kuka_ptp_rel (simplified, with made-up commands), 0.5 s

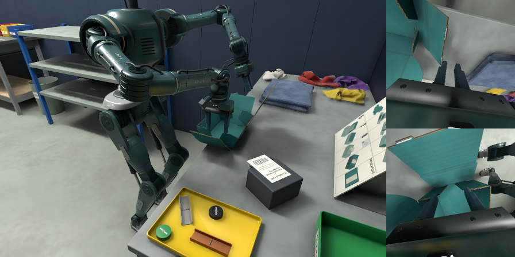R joints 76 31 -89 96 76 -85 -22, 464 -114 888, 2 -1 -100, -100 5 -2, 64. L joints 107 50 -122 113 71 -58 66, 496 229 945, 38 0 -92, 4 100 1, 19. Torso joints 418. Base. Camera 730 -848 1341, -39 77 -50, 89 45 0

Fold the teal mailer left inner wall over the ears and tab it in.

R: PTP_REL {A1 -0.27, A2 0.01, A3 -0.16, A4 -0.11, A5 -0.25, A6 0.33, A7 -0.06}
R: GRIP(64.6)
L: PTP_REL {A1 -12.85, A2 1.52, A3 1.76, A4 -0.16, A5 -25.04, A6 5.18, A7 12.52}
SET_torso({t1 3.0})
